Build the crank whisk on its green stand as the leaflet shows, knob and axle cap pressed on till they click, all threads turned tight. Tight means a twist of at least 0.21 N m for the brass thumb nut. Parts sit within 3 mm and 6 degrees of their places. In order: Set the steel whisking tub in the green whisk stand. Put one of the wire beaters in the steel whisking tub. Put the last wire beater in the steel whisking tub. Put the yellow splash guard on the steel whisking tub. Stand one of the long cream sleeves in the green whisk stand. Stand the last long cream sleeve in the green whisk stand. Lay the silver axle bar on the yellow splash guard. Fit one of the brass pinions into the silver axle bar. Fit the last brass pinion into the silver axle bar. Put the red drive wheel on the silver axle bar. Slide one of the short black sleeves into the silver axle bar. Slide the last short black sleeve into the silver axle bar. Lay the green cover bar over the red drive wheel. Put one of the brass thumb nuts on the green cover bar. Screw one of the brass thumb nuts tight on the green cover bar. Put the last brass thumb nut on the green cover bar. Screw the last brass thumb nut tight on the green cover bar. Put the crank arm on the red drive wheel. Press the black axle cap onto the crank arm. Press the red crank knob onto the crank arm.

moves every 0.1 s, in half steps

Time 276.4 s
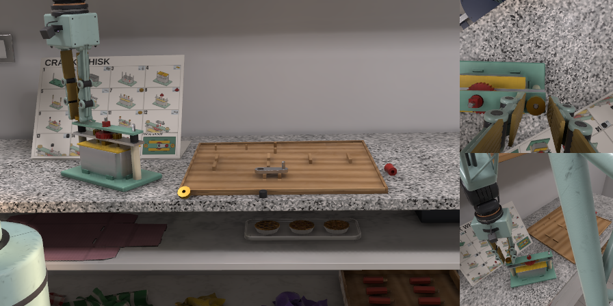C516 R403584652500600500429500571037e385418570

hold
hold
hold
hold
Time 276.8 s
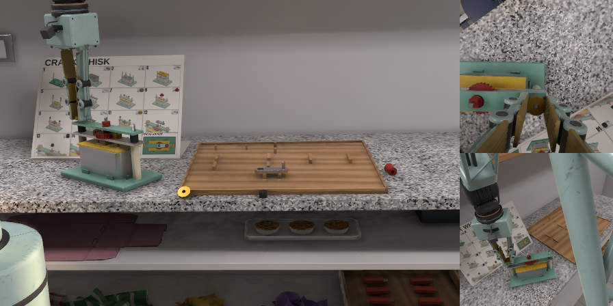C516 R403584652500600500429500571027e385418570

R500500500500502500500
R500500500500526500500
R500500500500558500500
R500500500500576500500
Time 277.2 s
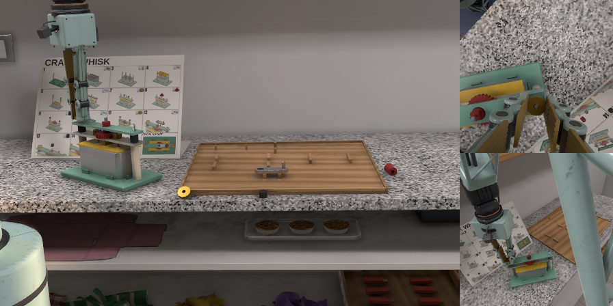C516 R403584652500600500452500588027e385418570

R500500500500580500500
R500500500500580500500
R500500500500580500500
R500500500500580500500
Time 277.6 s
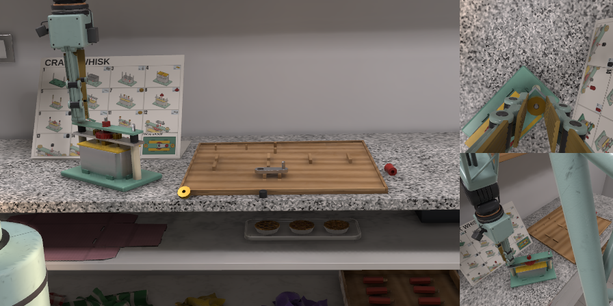C516 R403584652500600500512500599027e385418570

R500500500500578500500
R500500500500580500500
R500500500500582500500
R500498500500582500500
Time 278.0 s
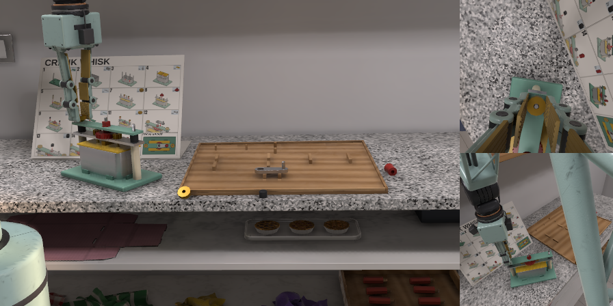C516 R403584652500600500567500574027e385418569

R500498500500582500500
R500498500500582500500
R500498500500580500500
R500498500500580500500
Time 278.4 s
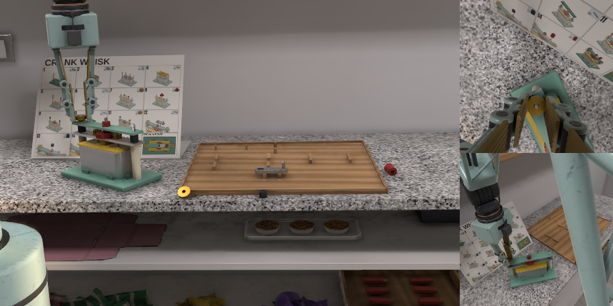C516 R403584652500600500598500522027e385418569

R500498500500580500500
R500498500500580500500
R500498500500578500500
R500498500500578500500
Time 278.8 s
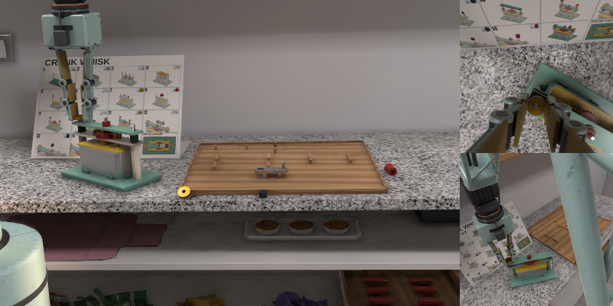C516 R403584652500600500593500463027e385418569

R500498500500580500500
R500498500500580500500
R500498500500578500500
R500498500500578500500
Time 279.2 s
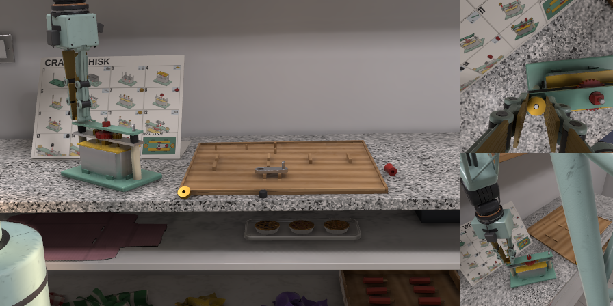C516 R403584652500600500555500417027e385418569

R500498500500580500500
R498498501500580500500
R498498501500578500500
R500498500500578500500
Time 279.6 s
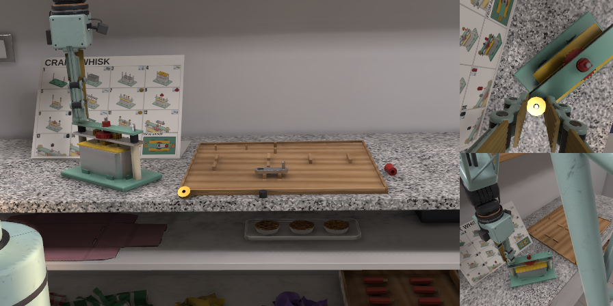C516 R403584652500600500498500400027e385418569

R500498500500580500500
R498498501500580500500
R498498501500578500500
R498498501500578500500
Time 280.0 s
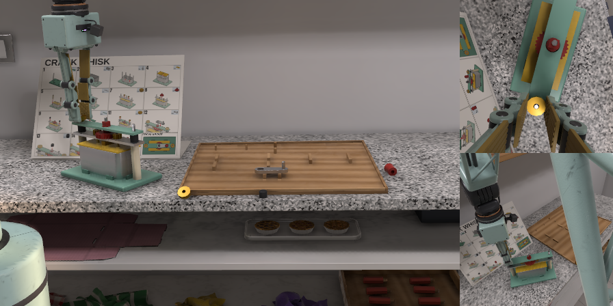C516 R403584652500600500442500419027e385418569

R500498500500580500500
R500498500500580500500
R498498501500578500500
R498498501500578500500
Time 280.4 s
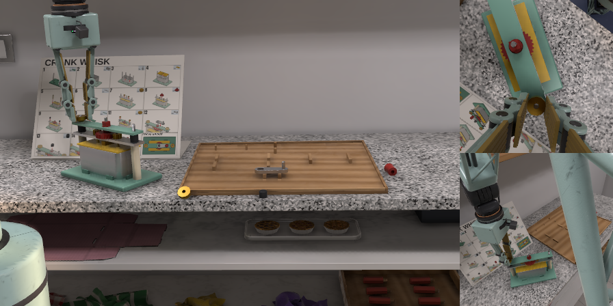C516 R403584652500600500406500466027e385418569

R498498501500578500500
R500498500500558500500
R500498500500526500500
hold
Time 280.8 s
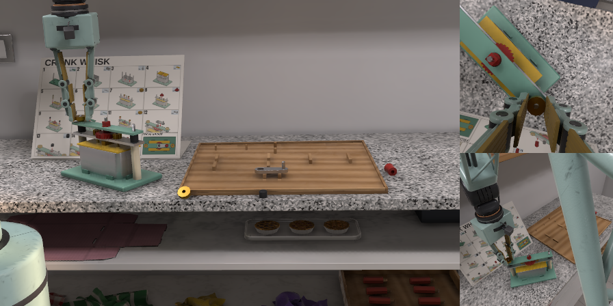C516 R403585652500600500400500500027e385418570

hold
R500498500500500500510
hold
hold
hold
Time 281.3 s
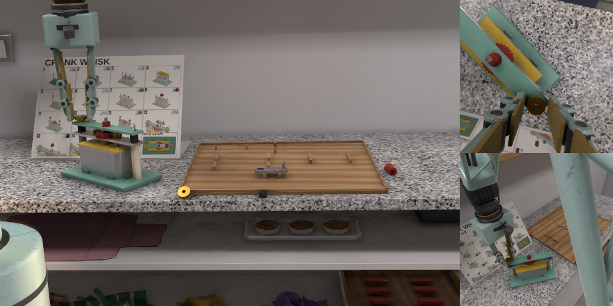C516 R403584652500600500400500500037e385418569

R500500500500492500500
R500500500500464500500
R500500500500434500500
R500500500500422500500
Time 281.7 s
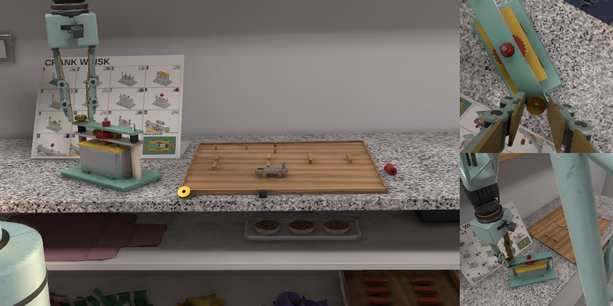C516 R403584652500600500406500466037e385418569

R500500500500420500500
R500500500500420500500
R500500500500420500500
R500500500500422500500
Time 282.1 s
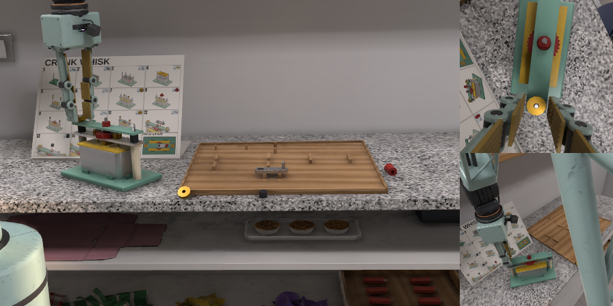C516 R403584652500600500436500423037e385418569

R500500500500422500500
R500500500500422500500
R500500500500422500500
R500500500498420501500
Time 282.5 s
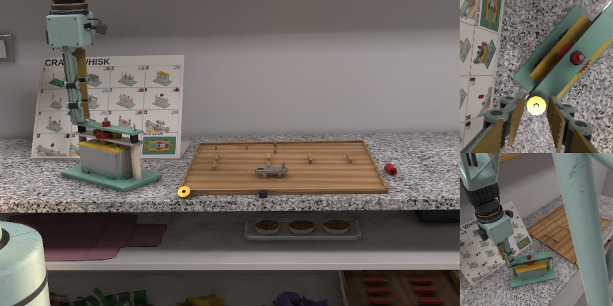C516 R403584652500600500490501400037e385418569

R500500500498420501500
R500500500500420500500
R500500500500422500500
R500500500500422500500
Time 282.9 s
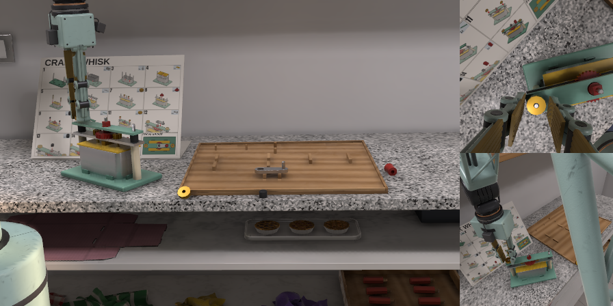C516 R403584652500600500555500417037e385418569

R500500500500422500500
R500500500500420500500
R500500500500420500500
R500500500500422500500
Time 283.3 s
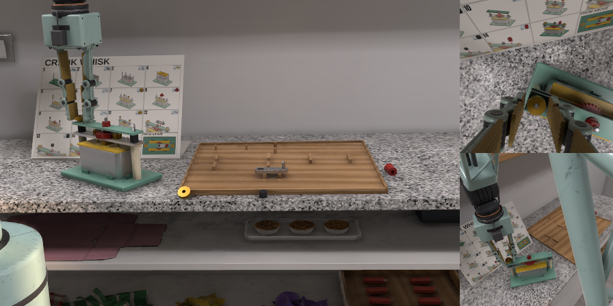C516 R403584652500600500593500463037e385418569

R500498500500422500500
R500500500500420500500
R500500500500420500500
R500500500500422500500
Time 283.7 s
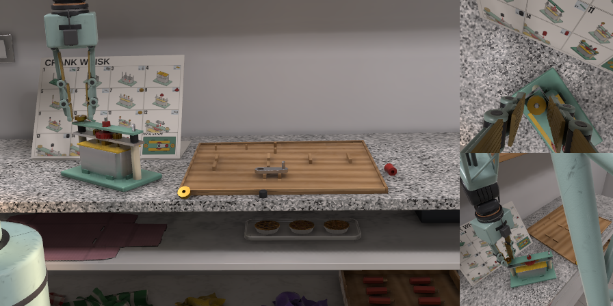C516 R403584652500600500597500523037e385418569

R500500500500422500500
R500500500500422500500
R500500500500422500500
R500500500500420500500
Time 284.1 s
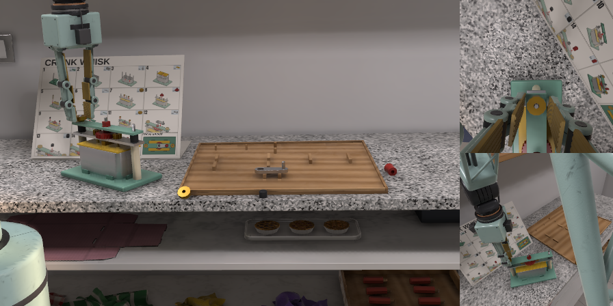C516 R403584652500600500568500574037e385418569

R500500500500420500500
R500500500500422500500
R500500500500422500500
R500500500500422500500
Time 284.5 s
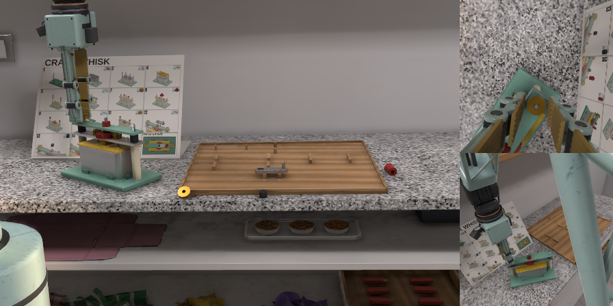C516 R403584652500600500514500599037e385418569

R500500500500422500500
R500500500500420500500
R500500500500420500500
R500500500500422500500
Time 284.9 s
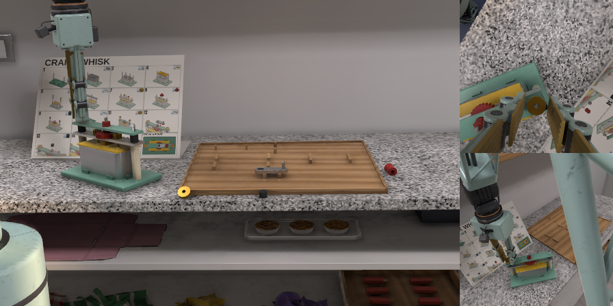C516 R403584652500600500462500592037e385418569

R500500500500422500500
R500500500500444500500
hold
hold
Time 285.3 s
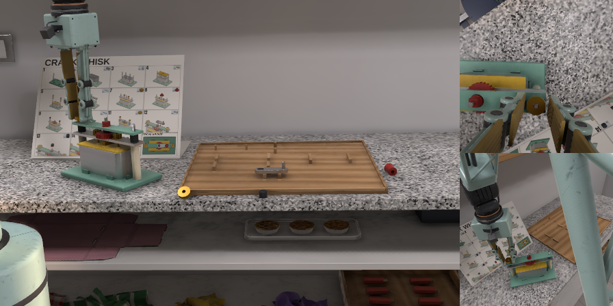C516 R403584652500600500429500570037e385418569

hold
R500500500500500500500
R500500500500500500463
hold
hold
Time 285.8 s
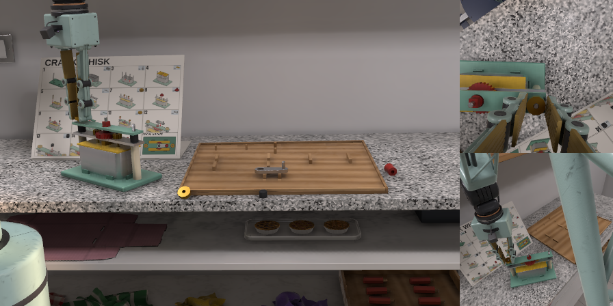C516 R403584652500600500429500571027e385418569

hold
hold
hold
R500500500500510500500
R500500500500540500500
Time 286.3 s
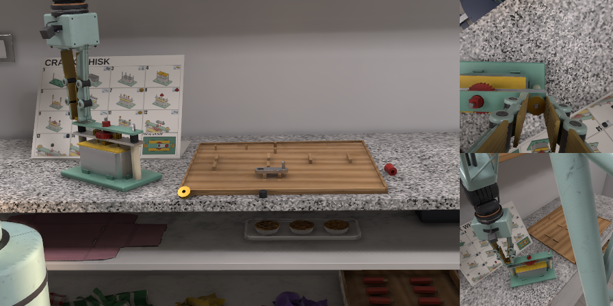C516 R403584652500600500431500573027e385418569

R500500500500568500500
R500500500500578500500
R500500500500580500500
R500500500500580500500
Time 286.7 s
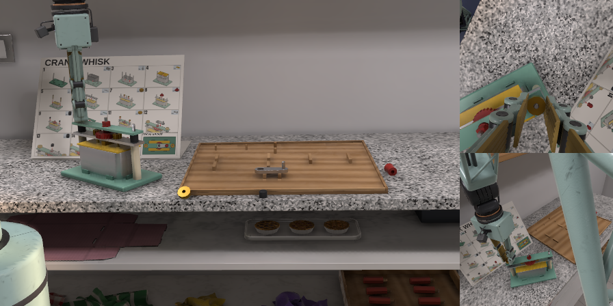C516 R403584652500600500480500598027e385418569

R500500500500580500500
R500500500500580500500
R500500500500580500500
R500500500500580500500
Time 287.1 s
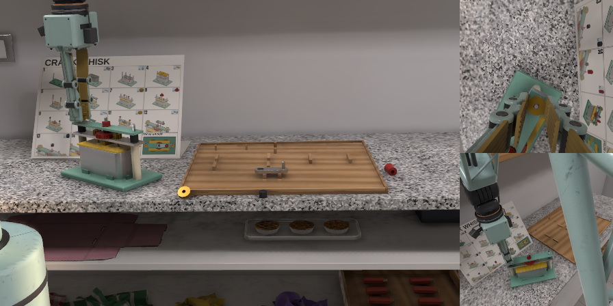C516 R403584652500600500539500592027e385418570

R500500500500580500500
R500500500500580500500
R500500500500580500500
R500500500500578500500
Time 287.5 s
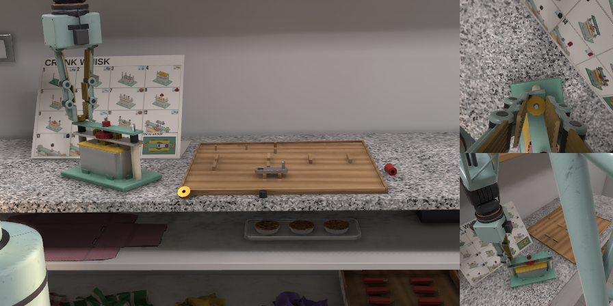C516 R403584652500600500581500559027e385418570

R500500500500578500500
R500500500500580500500
R500498500500580500500
R500498500500580500500
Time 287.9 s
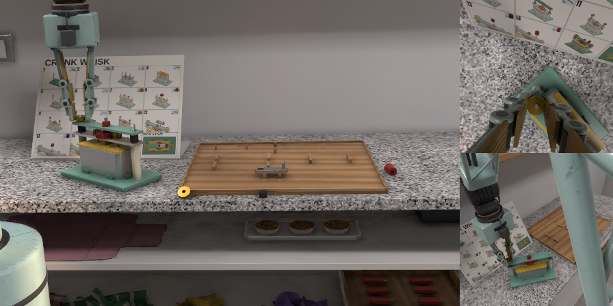C516 R403584653500600500600500502027e385418569

R500498500500580500500
R500498500500580500500
R500498500500580500500
R500498500500580500500
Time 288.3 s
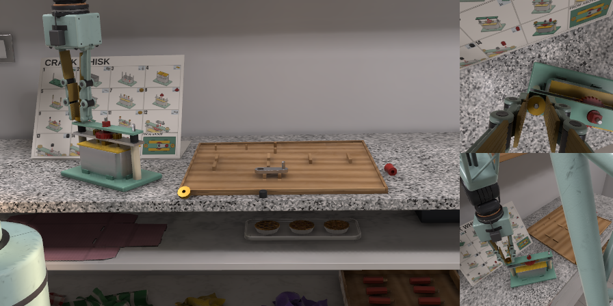C516 R403584652500600500579500439027e385418569

R500498500500580500500
R500498500500578500500
R498498501500578500500
R498498501500580500500
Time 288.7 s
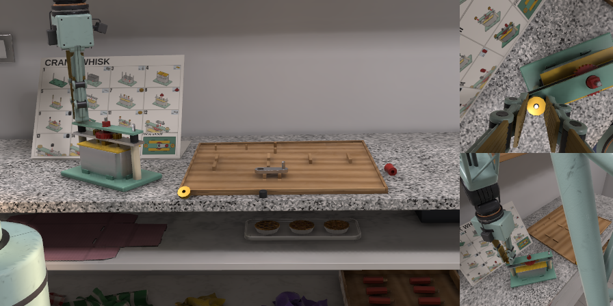C516 R403584652500600500530500405027e385418569

R498498501500580500500
R500498500500580500500
R500498500500580500500
R498498501500580500500
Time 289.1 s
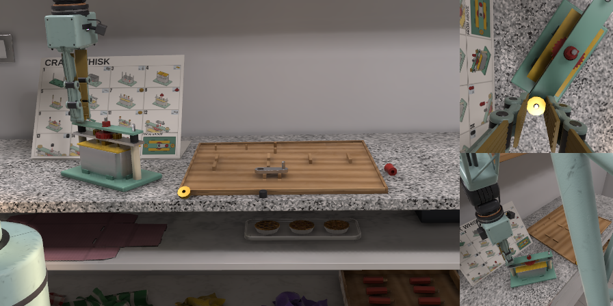C516 R403584652500600500470500405027e385418569

R498498501500580500500
R498498501500580500500
R498498501500580500500
R498498501500580500500
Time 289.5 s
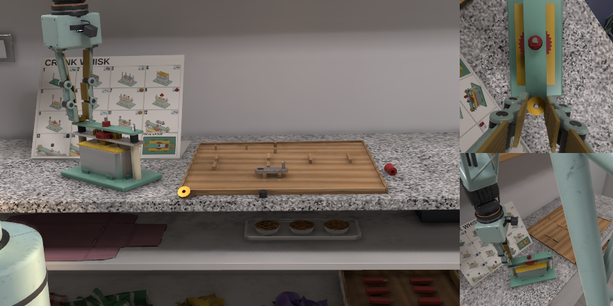C516 R403584652500600500421500439027e385418569

R500498500500566500500
R500498500501536502500
hold
hold
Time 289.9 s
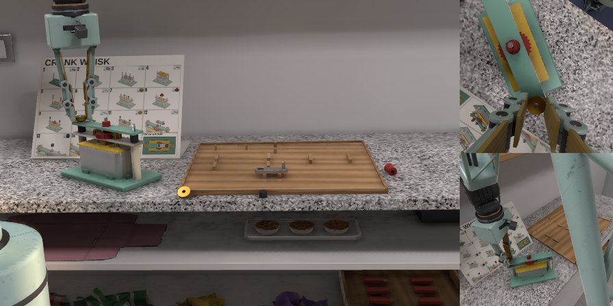C516 R403584652500600500407500464027e385418569

R500498500499502498523
hold
hold
hold
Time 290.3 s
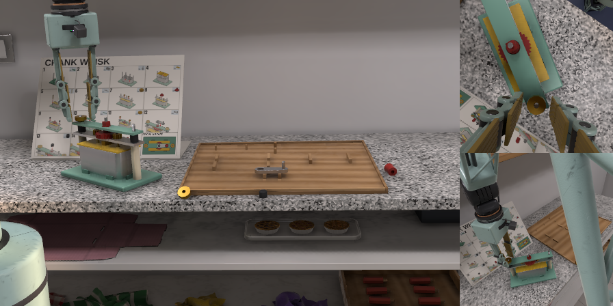C516 R403584652500600500407500464050e385418569

hold
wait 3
R500502500
hold
hold
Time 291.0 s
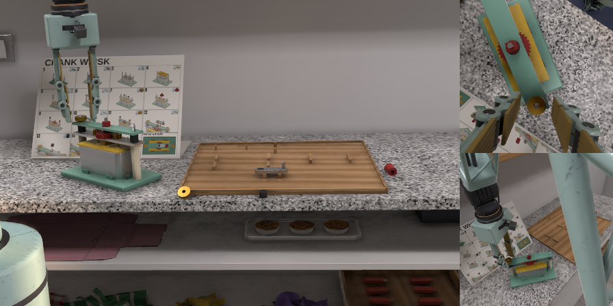C516 R403584652500600500406500465050e385418569

hold
R504482495500502500500
R512466489500504500500
R531458469500508500500
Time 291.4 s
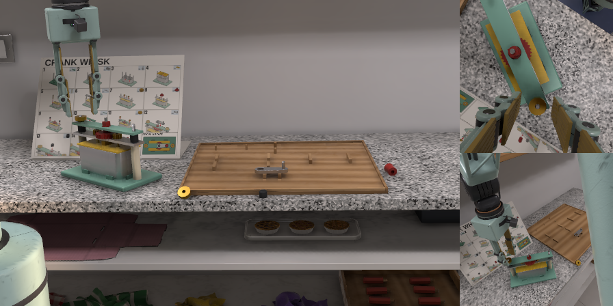C516 R405580651501600500406501467050e385417566

R552464453500512500500
R562468434499514498500
R563476424498516496500
R562484418498516496500
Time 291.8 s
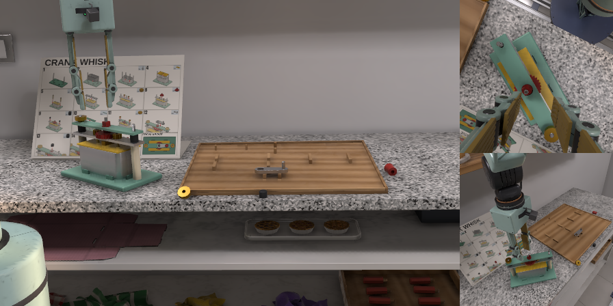C516 R418573636500600501403501477050e387413553

R564486417498516496500
R567492418495516496500
R569504421494516494500
R571520427494518494500
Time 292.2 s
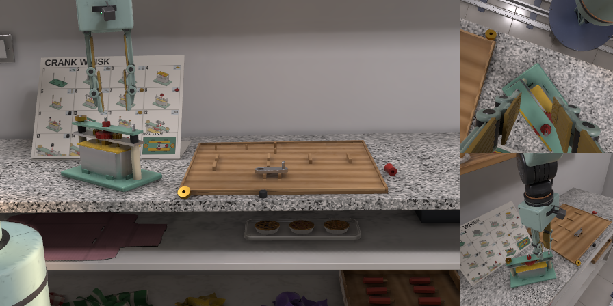C516 R431572621501600502401501487050e388411541

R571534429494518494500
R571550443494518494500
R568562449494518494500
R568570458494516494500
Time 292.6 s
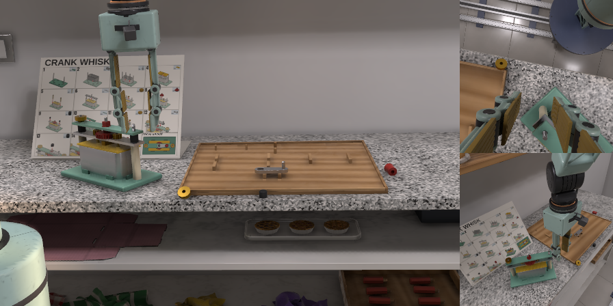C516 R448584607502600500400502502050e395412543

R566574462494516494500
R564576463496516493500
R562576464496516493500
R559570466498514492500
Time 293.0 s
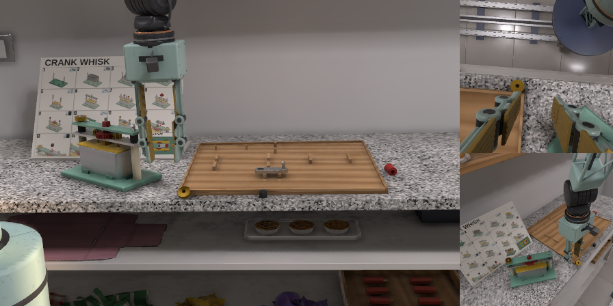C516 R462600600502600498401503514050e411417553

R553564471498512492500
R539546479498510492500
R527532487497506495500
R512516493
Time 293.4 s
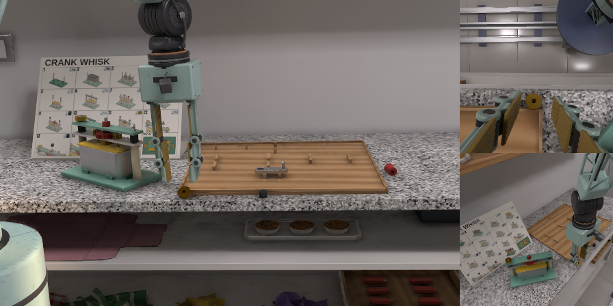C516 R469609595504600497402504520050e422422559

R505506497498502496500
hold
hold
R500516500498498496500
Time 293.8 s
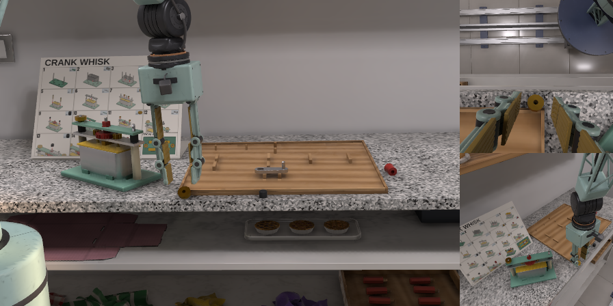C516 R470609595506600497402506521050e422422559

R500532500497498495500
R501540502
R501532497
R502518499
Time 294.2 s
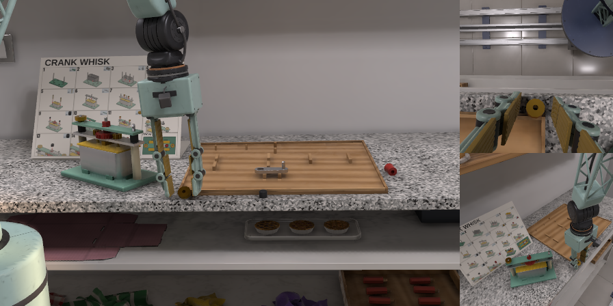C516 R470617595507600495402508520050e427425565

R500506500
hold
hold
R500500500500500500460
R500500500500500500460
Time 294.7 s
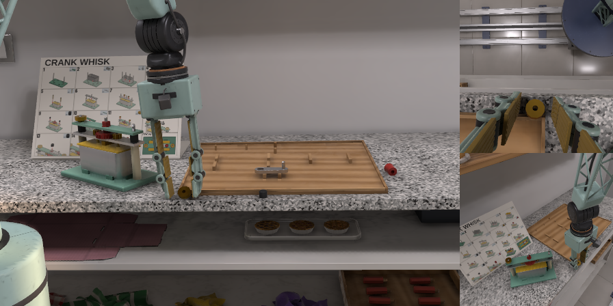C516 R470617595508600496402508520050e427426565

R500500500500500500460
hold
R500500500500500500461
hold
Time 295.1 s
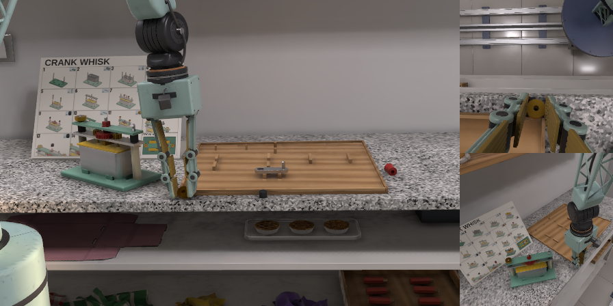C516 R470617595508600496402508520027e427426565

hold
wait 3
R496480505497496499500
R490460510493490499500
R477448520486482499500
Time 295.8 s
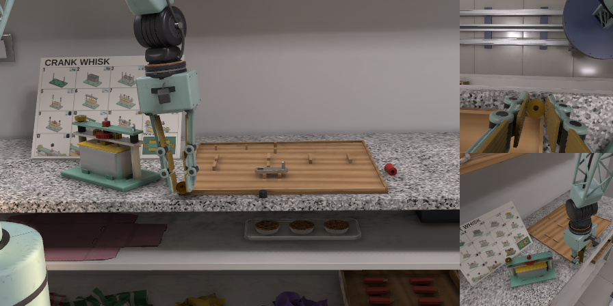C516 R469613596508599494402509516027e423424564

R470446528478474498500
R464444534477470499500
R464444534477470499500
R465444535477470499500
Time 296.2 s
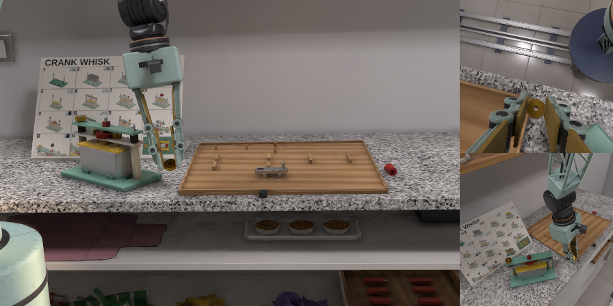C516 R462601603513597481401512494027e411421566

R464444534477470499500
R464444534478472501500
R464444534478472501500
R464444534477470499500
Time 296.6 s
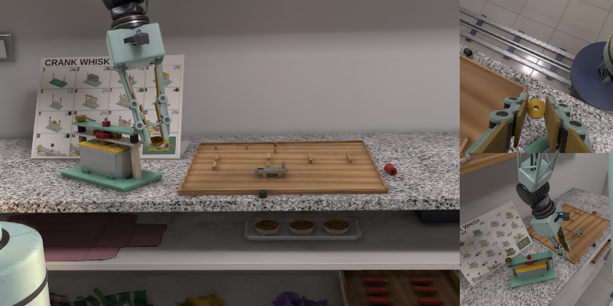C516 R454588610520593469405511470027e401419568

R464446534477470499500
R465444535477470499500
R465448533476472497500
R465466533476472497500
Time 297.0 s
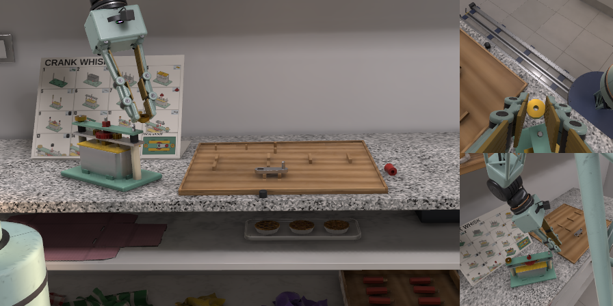C516 R446576617530587461415506448027e393419572

R466488534477472496500
R472510529483478493500
R480524518490484494500
R490520508495492498500
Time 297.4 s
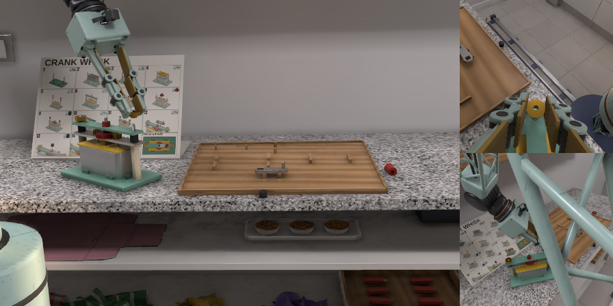C516 R440577623541580456425502434027e388423582

hold
hold
hold
R500506500502502499500
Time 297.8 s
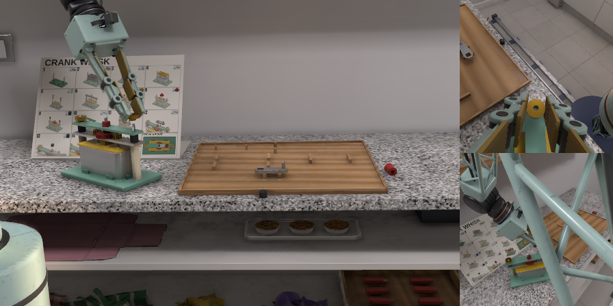C516 R440578623541580456425501433027e388423583

R500514500502504499500
R500516500
R500512500
R500506500
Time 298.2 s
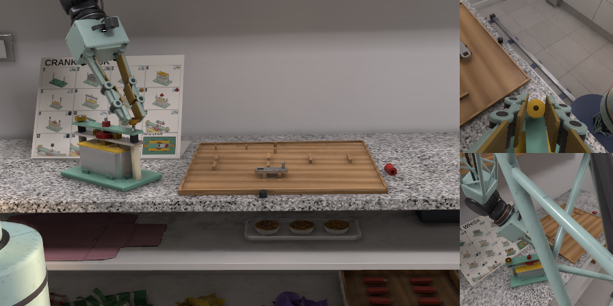C516 R440580623540580455424502435027e389424585

hold
hold
R500504500
R500510500
